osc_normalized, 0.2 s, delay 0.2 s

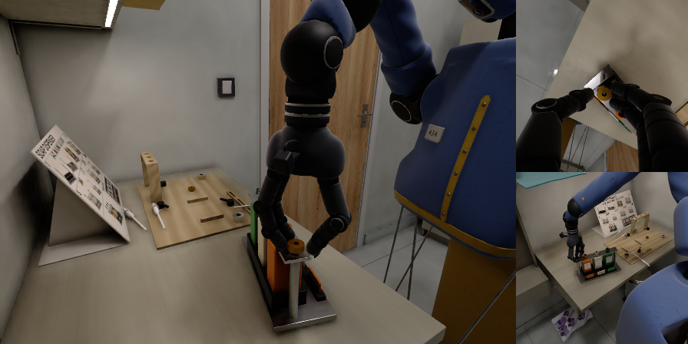R 624 234 169, 1 0 -100, 74 -67 1, 27, tips 0 -25 177, 15 24 178, -15 24 178. Base. Camera 752 592 401, -17 -93 -31, -98 18 0

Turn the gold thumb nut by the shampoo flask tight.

[0.001, -0.006, -0.006, -0.003, 0.000, 0.350, 0.66, 0.000, 0.000, 0.000, 0.000, 0.000, 0.000, 0.000, 0.000, 0.000, 0.000, 0.000, 0.000]
